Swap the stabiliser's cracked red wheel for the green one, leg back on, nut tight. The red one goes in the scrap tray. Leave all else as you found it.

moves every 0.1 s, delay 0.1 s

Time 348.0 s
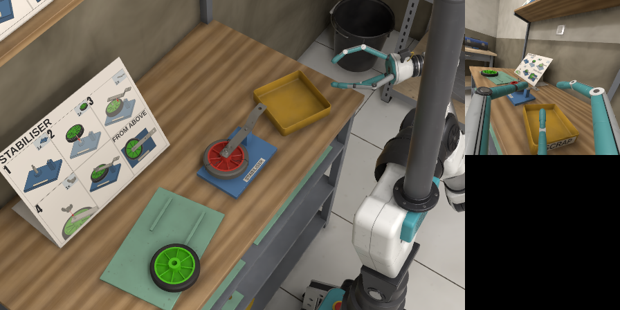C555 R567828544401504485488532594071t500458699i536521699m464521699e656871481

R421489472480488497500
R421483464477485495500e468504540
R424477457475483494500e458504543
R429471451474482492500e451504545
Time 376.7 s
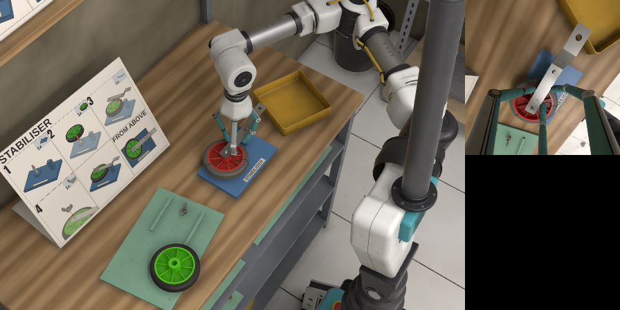C555 R503854509500600500580500440036t500477700i521513700m478513700e579778555

Rt500507499i496494498
Rt500508499i498494498m503493498
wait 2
R501498500498500502500e509499503
R501496501495500504500
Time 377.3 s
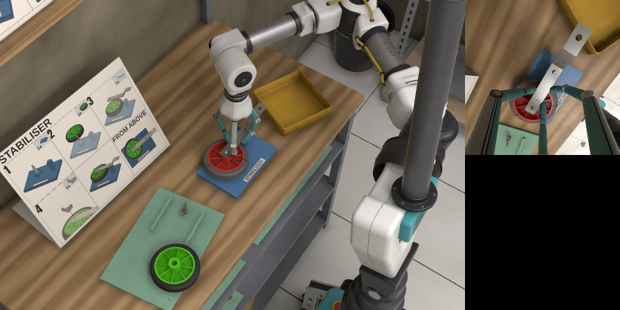C555 R503854509499600499580500441033t500478700i520513700m480513700e579778555

R503493502490500507500
R504490503487499509500
R506491502488493508500
R507493500492486505500
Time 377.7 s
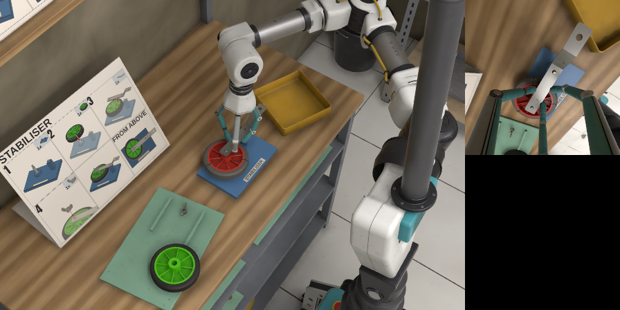C555 R503853509493599490581500441033t500478701i520513699m480512700e585779557

R509496497496480503500t500504498i503499500m498500500
R509498495499477501500t500505498i505499500m497501500
R510499495501475500500t500506498i506498500m496501500
R511500495502474499500t500508498i505496500m497498500
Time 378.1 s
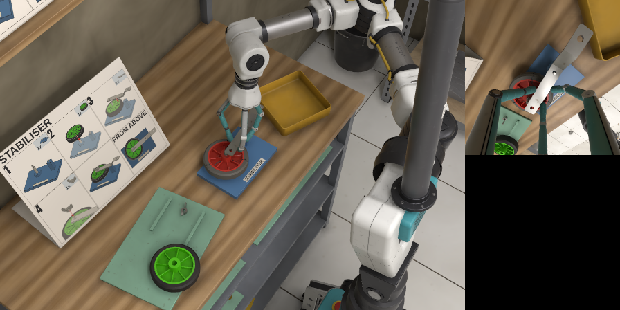C555 R506852508492598484592501461037t500478700i523514700m478514700e591782559

R511501495504474499500t500509497i502494500m499496499
R511501495505474499500t500510497i499492500m501494499
R511502496506474499500
R511502496507474499500
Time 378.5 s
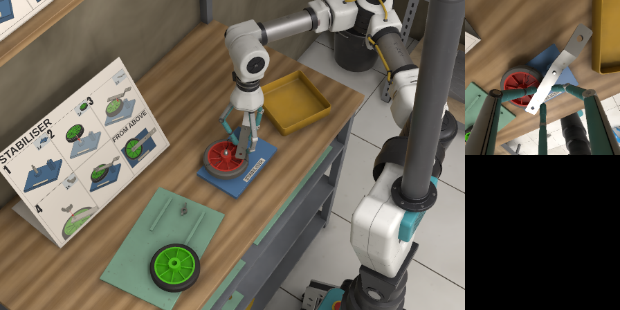C555 R509852507497599486599501484037t500480699i524514700m477515699e590782558

R511502497507474500500t500501501i495497499m503496500e498494499
R512502498507474500500i493496498m505494500e501494500
R512502499506474501500t500502501i493495498m504493500
R512502500506474501500t500506499i494494497m504494499
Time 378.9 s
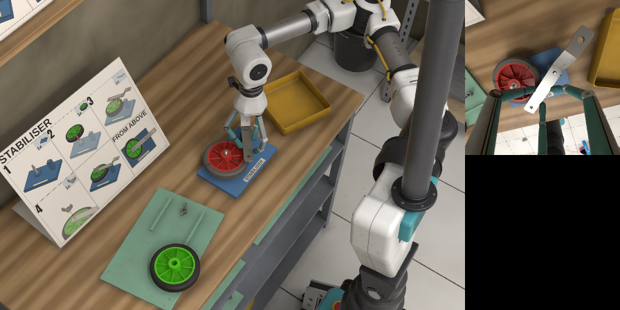C555 R512853507500600493599501512035t500477701i520514700m479512700e588781558

R512502501505475501500t500510497i496493498m502496499
R511501502505476501500t500510497i499493498m502498498
R509500501504481501500
R506499501503486501500
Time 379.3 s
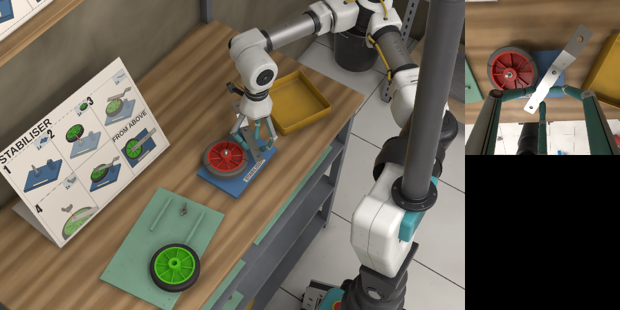C555 R516854508500600498593501537033t500478701i519513699m480512699e590780558

R504499500502491501500
R502499500501494500500
hold
R501500499
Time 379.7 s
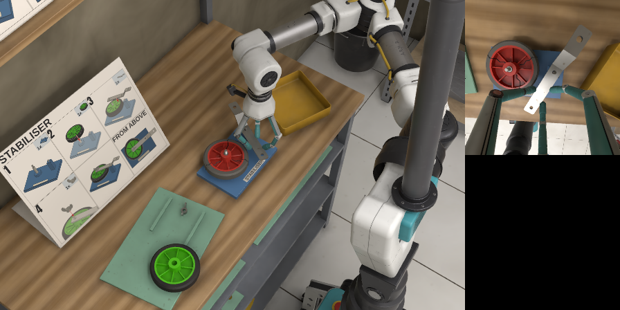C555 R517854509500600500588500547033t500478700i520513699m480512699e591780558

hold
hold
hold
Rt500502499i501500501m499500501
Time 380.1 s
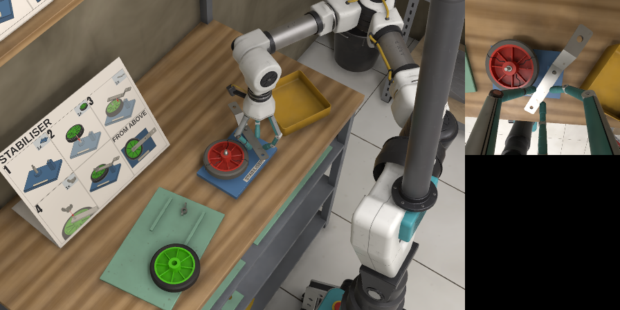C555 R517855509500600500588500548033t500478700i520513699m480512699e591781558

R500498498t500501500m499500500
Rt500499500i501500500
Rt500499500m499500499
Rt500498500i501500499m498501500
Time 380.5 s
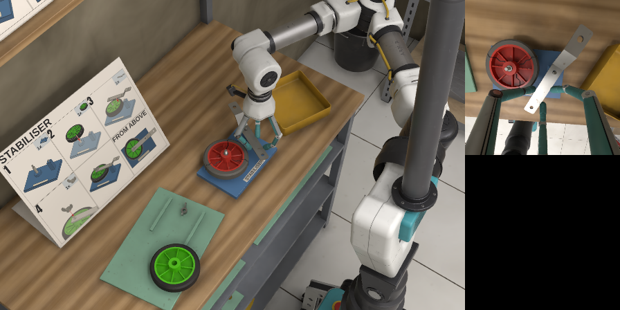C555 R517854509500600500588500548036t500476701i521514699m480513699e591780558

R500497499t500498500i502501500m497501500
R500490499t500494499i506503500m495502500
R499482498500501502500t500489499i511505500m490505500
R496476494502505506500t500485499i515507500m487507500
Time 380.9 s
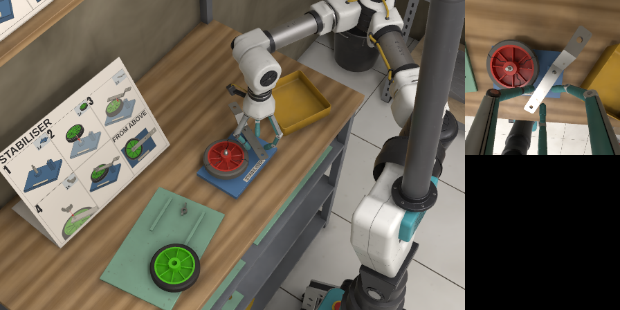C555 R517852509499600500588500547049t500469700i527517699m474516699e591780558

R491476489503509512500t500484500i516508501m484509501
R487480485504513517500t500487500i513507501m487507501
R484485483504515519500i506503500m493504500
R483489482503516521500i501500500m498501500
